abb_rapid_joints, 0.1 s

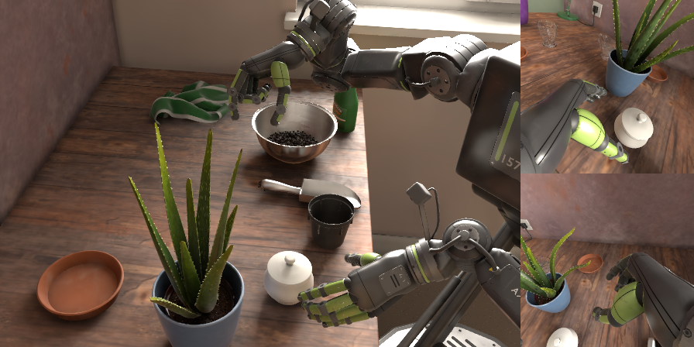R joints -8 64 49 141 65 -94 89, 372 -376 283, 51 41 -76, 65 -76 3, 35, tips 15 13 124, 15 81 125, 6 44 74, -10 40 66, -21 39 60. L joints 63 18 -88 120 10 -71 134, 407 -136 108, 11 -77 -63, -99 -15 1, 96, tips 15 12 123, 21 -106 124, 4 -106 125, -13 -107 122, -28 -104 102. Torso joints 357. Camera 868 247 785, -50 -61 -62, -78 62 2
T_ROB_R: MoveAbsJ [-8.3,64.4,49.4,141.3,64.6,-93.8,89.0], vmax, fine, tool0;
T_ROB_R: g_MoveTo 34.6;
T_ROB_R: Set_thumb [14.6,12.8,124.2];
T_ROB_R: Set_index [15.1,81.1,125.0];
T_ROB_R: Set_middle [5.9,43.8,74.5];
T_ROB_R: Set_ring [-10.0,40.1,66.2];
T_ROB_R: Set_little [-21.5,39.1,59.5];
T_ROB_L: MoveAbsJ [63.1,18.1,-88.5,120.3,10.1,-70.6,134.0], vmax, fine, tool0;
T_ROB_L: g_MoveTo 96.0;
T_ROB_L: Set_thumb [15.0,12.0,123.1];
T_ROB_L: Set_index [21.1,-105.7,124.2];
T_ROB_L: Set_middle [4.0,-106.2,125.3];
T_ROB_L: Set_ring [-12.5,-106.9,121.5];
T_ROB_L: Set_little [-28.1,-104.4,102.2];
Set_torso [356.5];

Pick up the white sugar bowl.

T_ROB_R: MoveAbsJ [-8.3,64.3,49.5,141.2,64.6,-93.8,88.9], vmax, fine, tool0;
T_ROB_R: g_MoveTo 34.4;
T_ROB_R: Set_thumb [14.7,12.7,124.2];
T_ROB_R: Set_index [15.1,81.2,125.0];
T_ROB_R: Set_middle [6.0,43.9,74.6];
T_ROB_R: Set_ring [-10.1,40.3,65.7];
T_ROB_R: Set_little [-21.2,39.1,59.6];
T_ROB_L: MoveAbsJ [61.2,14.6,-88.9,118.7,7.1,-75.1,136.0], vmax, fine, tool0;
